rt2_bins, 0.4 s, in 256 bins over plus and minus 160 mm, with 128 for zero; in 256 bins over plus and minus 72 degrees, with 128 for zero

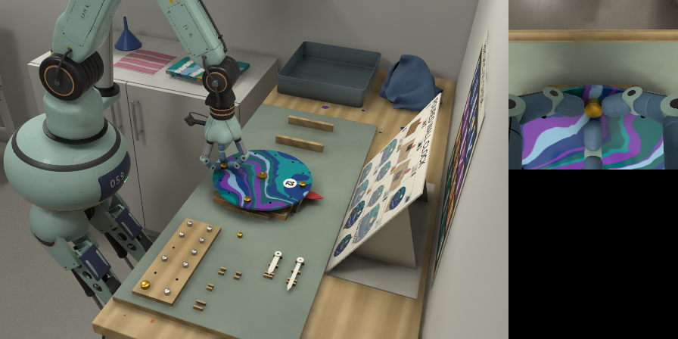R 366 32 63, 1 0 -100, 50 87 0, 20, tips 0 -18 132, 16 8 132, -15 9 132. Base. Camera 820 -978 836, -28 77 -58, 93 36 2

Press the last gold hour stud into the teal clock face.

0 129 87 136 128 128 128 217 128 128 128 128 129 128 128 128 128 128 128 128
